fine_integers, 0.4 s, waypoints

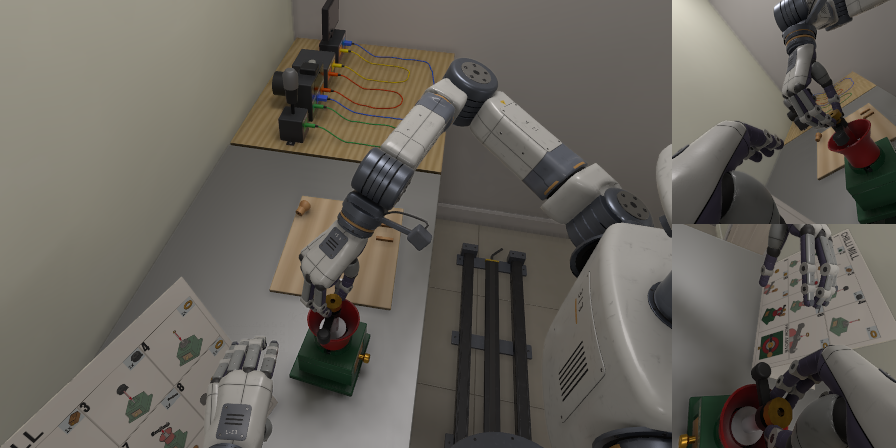R 488 -26 189, 0 0 -100, 62 78 0, 20, tips 14 29 124, 24 65 126, 6 64 126, -10 40 61, -21 39 55. L 539 149 203, 10 -57 -82, -15 80 -58, 96, tips 15 12 123, 21 -106 124, 4 -106 125, -13 -107 122, -28 -104 102. Base. Camera 375 408 835, 17 -67 -72, -97 -24 0
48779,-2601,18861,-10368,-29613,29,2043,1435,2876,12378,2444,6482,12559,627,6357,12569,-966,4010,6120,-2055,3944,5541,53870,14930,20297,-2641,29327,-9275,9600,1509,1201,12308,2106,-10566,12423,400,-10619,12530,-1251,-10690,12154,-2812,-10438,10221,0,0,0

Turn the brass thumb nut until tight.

48698,-2485,18762,-21238,-23153,10,543,1680,4750,11797,2261,5349,12244,583,5211,12142,-966,4010,5823,-2074,4004,5243,53846,14954,20318,-2639,29324,-9267,9600,1509,1201,12308,2106,-10566,12423,400,-10619,12530,-1251,-10690,12154,-2812,-10438,10221,-3,3,0
